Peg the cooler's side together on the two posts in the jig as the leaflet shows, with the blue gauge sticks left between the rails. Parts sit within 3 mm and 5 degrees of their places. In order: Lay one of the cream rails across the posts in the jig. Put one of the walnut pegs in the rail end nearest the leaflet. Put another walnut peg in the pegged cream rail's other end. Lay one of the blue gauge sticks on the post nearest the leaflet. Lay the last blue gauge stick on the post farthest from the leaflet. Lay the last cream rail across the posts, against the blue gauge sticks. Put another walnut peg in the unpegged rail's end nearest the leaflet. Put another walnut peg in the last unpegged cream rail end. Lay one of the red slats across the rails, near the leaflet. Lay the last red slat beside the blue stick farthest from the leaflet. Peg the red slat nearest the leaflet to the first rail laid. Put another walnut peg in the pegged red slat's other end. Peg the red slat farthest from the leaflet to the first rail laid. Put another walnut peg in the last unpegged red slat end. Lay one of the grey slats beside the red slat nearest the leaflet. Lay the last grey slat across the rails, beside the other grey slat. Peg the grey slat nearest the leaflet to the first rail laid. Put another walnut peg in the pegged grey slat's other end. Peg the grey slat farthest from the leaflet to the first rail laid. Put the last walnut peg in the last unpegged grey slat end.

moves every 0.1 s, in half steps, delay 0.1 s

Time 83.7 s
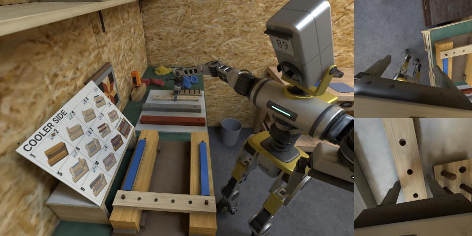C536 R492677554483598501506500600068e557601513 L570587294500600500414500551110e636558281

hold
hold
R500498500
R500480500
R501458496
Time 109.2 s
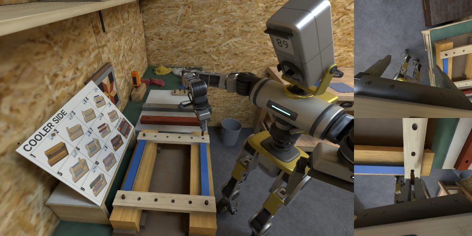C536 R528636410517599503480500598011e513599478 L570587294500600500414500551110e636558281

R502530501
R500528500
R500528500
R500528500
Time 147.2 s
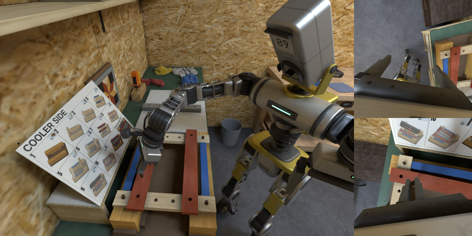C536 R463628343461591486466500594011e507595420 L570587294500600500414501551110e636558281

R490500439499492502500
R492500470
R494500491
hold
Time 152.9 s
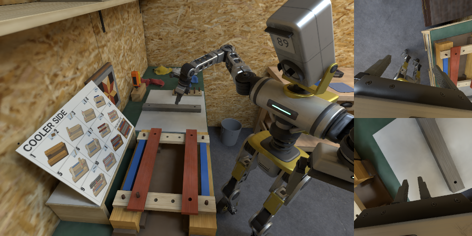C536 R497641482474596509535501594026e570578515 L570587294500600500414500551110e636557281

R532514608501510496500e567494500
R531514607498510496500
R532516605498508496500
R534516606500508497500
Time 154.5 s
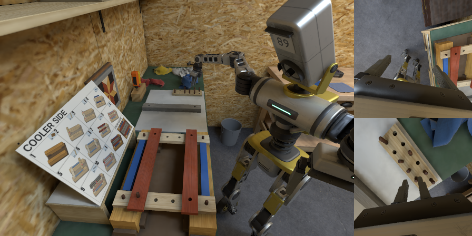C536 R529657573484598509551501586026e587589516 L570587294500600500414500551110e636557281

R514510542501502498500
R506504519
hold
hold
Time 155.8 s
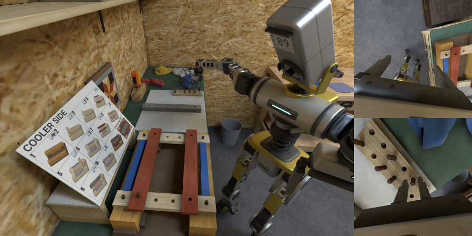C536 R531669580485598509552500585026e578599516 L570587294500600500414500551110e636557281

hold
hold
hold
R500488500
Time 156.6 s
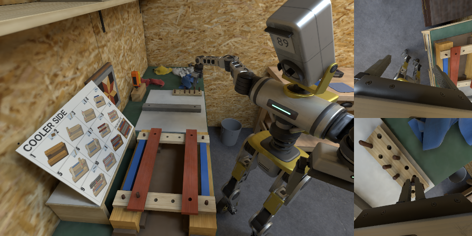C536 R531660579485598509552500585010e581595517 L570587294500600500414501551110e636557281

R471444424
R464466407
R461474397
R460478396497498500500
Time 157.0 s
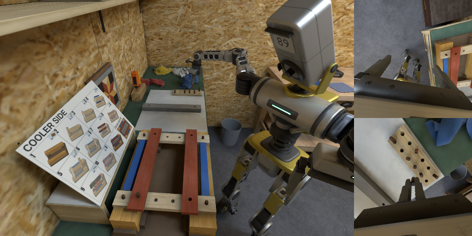C536 R524648562485598510551499586010e590584515 L570587294501600500414501551110e636557281

R461480397
R461480397498498499500
R461480397500498500500
R461480394
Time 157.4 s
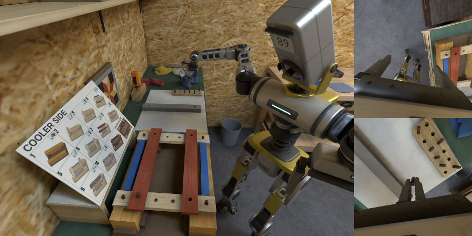C536 R516644540485599509550499586010e592578514 L570587294500600500414501551110e636557281

R461480394
R461482397497498500500
R460482399
R461482397498498499500
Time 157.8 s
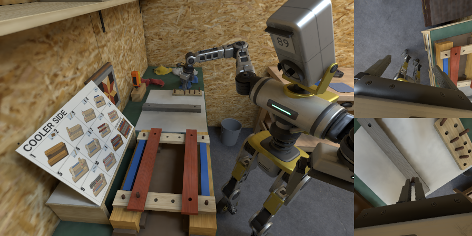C536 R507639517485598509549500587010e588574514 L570587294500600500414501551110e636557281

R461482397
R461484397500498500500
R461484397
R461484397
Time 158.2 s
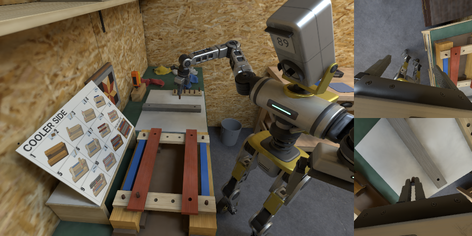C536 R500636498485599509549500587010e576573514 L570587294500600500414501551110e636557281

R461484397499498502500
R461486397
R461488397500498500500
R461488397
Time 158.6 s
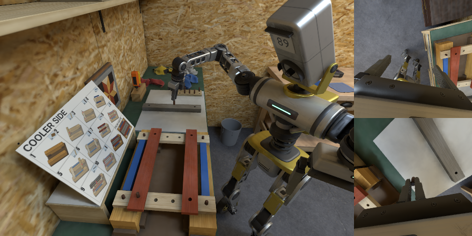C536 R491632475484598509548500588010e559577512 L570587294500600500414500551110e636557281

R460490396500498500500
R460490396
R461492397500498500500
R461494397e407558417
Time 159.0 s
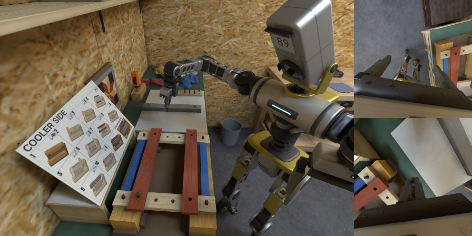C536 R482630450485598509547499588010e536590503 L570587294500600500414500551110e636557281

R461494394499498502500
R461496394499498502500e430528409
R462500396500498500500e441500412
R467500409e454482424
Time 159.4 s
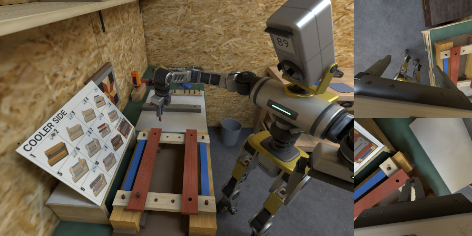C536 R473629428485599508546500589010e517600484 L570587294500600500414500551110e636557281

R474498431499498502500e470482443
R484500458e483488465
R493500482
hold
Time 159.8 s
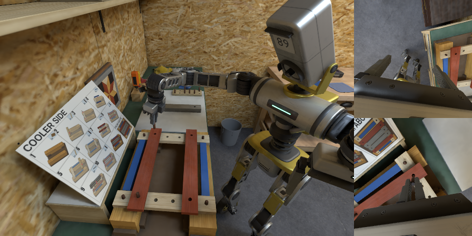C536 R468629415485598508545500589010e510597471 L570587294500600500414500551110e636557281

hold
hold
R499510502
R499522502
R500532503
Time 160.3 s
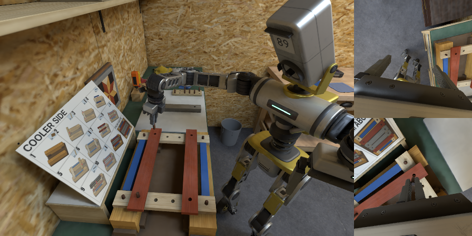C536 R468629415484598508545500589010e510597471 L570587294500600500414500551110e636558281

R500534503
R500532500
R500528500
R500526500
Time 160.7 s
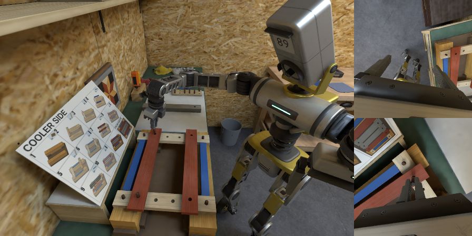C536 R468636415485598508545500589010e511599472 L570587294500600500414500551110e636558281

R502524501
R500522500
R500520500
R500518500
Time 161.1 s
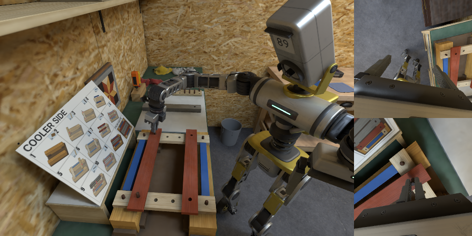C536 R468641415485598508545500589010e511601473 L570587294500600500414500551110e636558281

R500514500
R500508500
hold
hold
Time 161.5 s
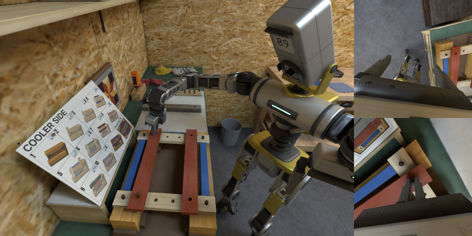C536 R468644415484598508545500589010e511602473 L570587294500600500414500551110e636558281

R500500500500500500516
hold
hold
hold
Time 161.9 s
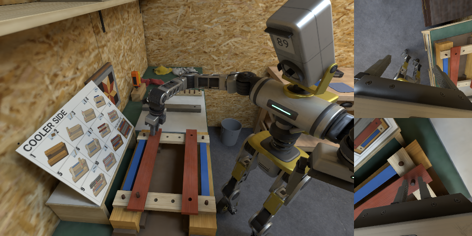C536 R468644415484598508545500589026e511602473 L570587294500600500414500551110e636558281

R500488500
R500466500
R503452520500502500500
R507450552502504501500
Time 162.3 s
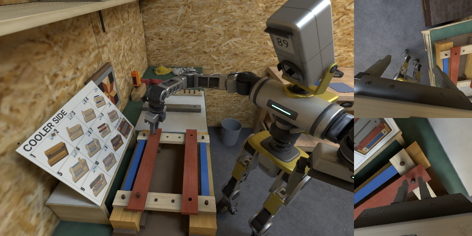C536 R468641415484598508545500589026e511601473 L570587294500600500414500551110e636558281

R510462584502508501500
R514484602500510503500
R514502609502510504500
R515508612503510502500
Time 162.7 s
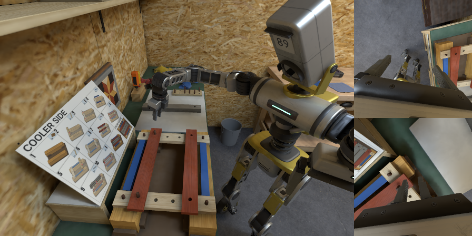C536 R471634434483598509550501587026e518597485 L570587294500600500414500551110e636558281

R516510611502510501500
R516512611502510501500
R515512612503512502500
R516514611502512504500
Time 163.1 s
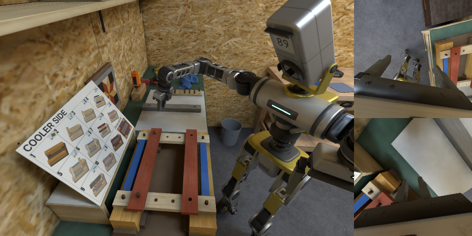C536 R474636458482598512557500582026e532592501 L570587294500600500414500551110e636558281

R514516609502510504500
R514518609503510502500e570472534
R516518611502510501500e563480526
R516518611502510501500
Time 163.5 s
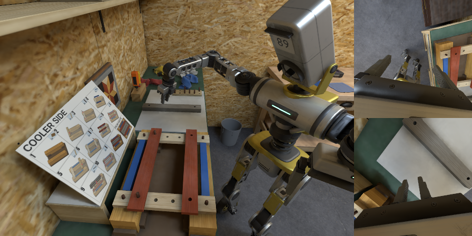C536 R478640482481597516563500578026e548585510 L570587294500600500414500551110e636558281

R516518611503510502500
R514520609503512502500
R514520609503512502500
R514522609503510502500
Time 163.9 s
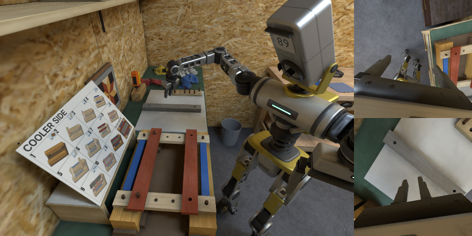C536 R481644506481596518569500572026e560581513 L570587294500600500414500551110e636557281

R516522611503510502500
R517522609503510502500
R515522608505510504500e512510504
R515522608502510504500
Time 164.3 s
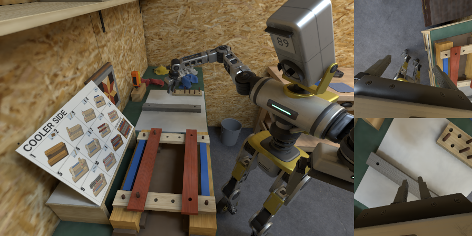C536 R484649530481596522574500567026e565579514 L570587294500600500414500551110e636557281

R514524609502510504500
R514524609503510502500
R514524607503510502500
R514524607503512502500
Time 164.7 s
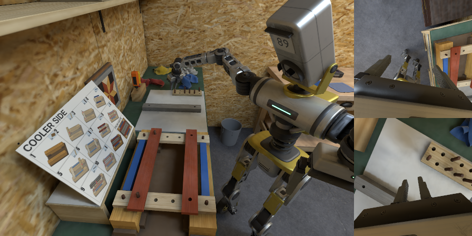C536 R488654554481595525579500561026e564583515 L570587294500600500414500551110e636558281

R513522594503510502500
R510516571504506501500
R505510544503504500500
R500504517
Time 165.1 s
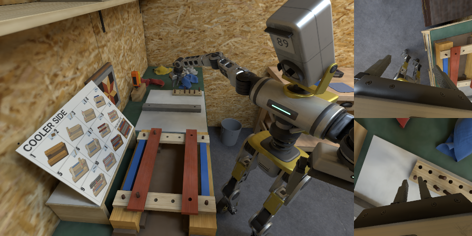C536 R491658572481594528583500556026e557588513 L570587294500600500414500551110e636558281

hold
hold
hold
R500522500502500501497
R502544501
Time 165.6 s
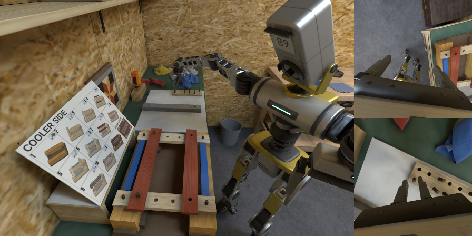C536 R491658573481594528583500556026e555590513 L570587294500600500414500551110e636558281

R500550500
R500542500
R498524499
R500508500
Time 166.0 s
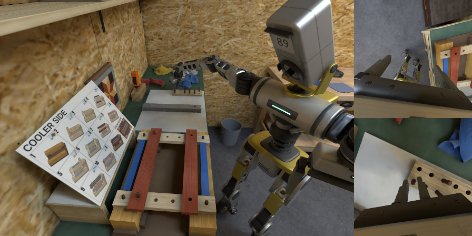C536 R491668573481594529583500556023e552593512 L570587294500600500414500551110e636558281

hold
hold
R500500500500500500477
hold
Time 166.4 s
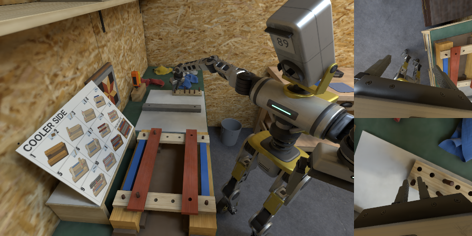C536 R491669573481594529583500556021e552593512 L570587294500600500414500551110e636558281

hold
hold
R500496500
R500476500
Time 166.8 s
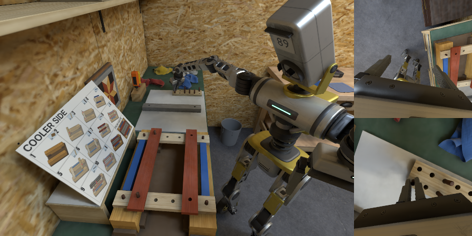C536 R491669573481594529583500556011e552593512 L570587294500600500414500551110e636558281

R500454497498500499500
R500430480498496499500
R496418458500490500500
R493432428502482501500
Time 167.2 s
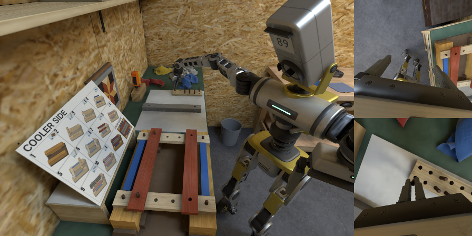C536 R491657570481594528582500557011e556589513 L570587294501600500414501551110e636558281

R490458401500476500500
R491476387497474500500
R492482385497472500500
R493484384498472499500
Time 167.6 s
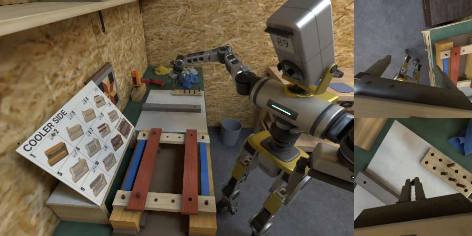C536 R489649553476594525572500569011e568581515 L570587294501600500414501551110e636558281

R493484384498474499500e522492501
R493486384498474499500
R495486382497474500500
R496486383498476499500
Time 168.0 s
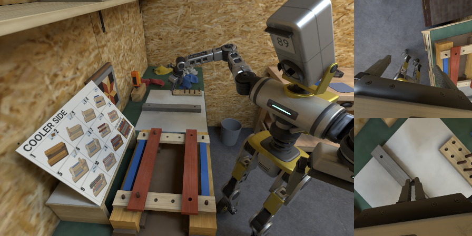C536 R487644525472594519555499583011e573578515 L570587294500600500414501551110e636557281

R498484384500476500500
R498486384500476500500
R498486384498476499500
R498486384498476499500e467512498
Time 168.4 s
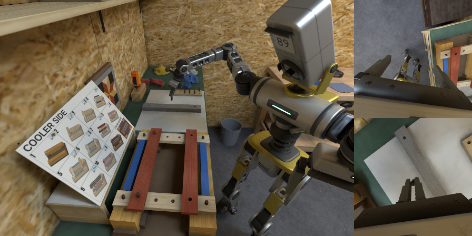C536 R486641500468594514540499592011e572576515 L570587294500600500414501551110e636557281

R499486386498478499500e464516498
R501486387499478502500e455518494
R502486385500478500500
R502486385498480499500
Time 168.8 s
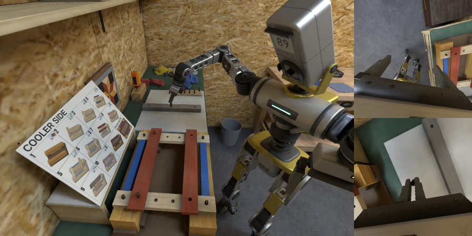C536 R486637475466594508523500597011e563579514 L570587294500600500414500551110e636558281

R504488386498480499500
R505488385500480500500
R507488386500482500500
R507488386500482500500
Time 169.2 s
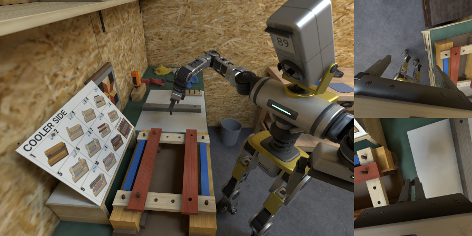C536 R487635453466594504510500599011e547585510 L570587294500600500414500551110e636557281

R508490384500482500500
R509490385500482500500
R509490385498484499500
R511490387498486499500e423532406
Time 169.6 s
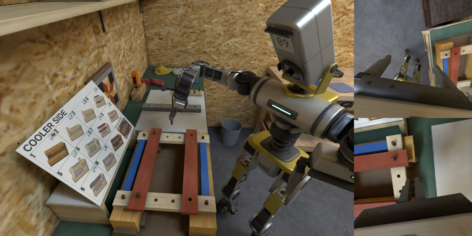C536 R488632428466594500497499600011e527595496 L570587294500600500414501551110e636557281

R514492386499486502500e432520400
R515492385499486502500
R517492386500486500500e450504392
R518494387500488500500e460486399
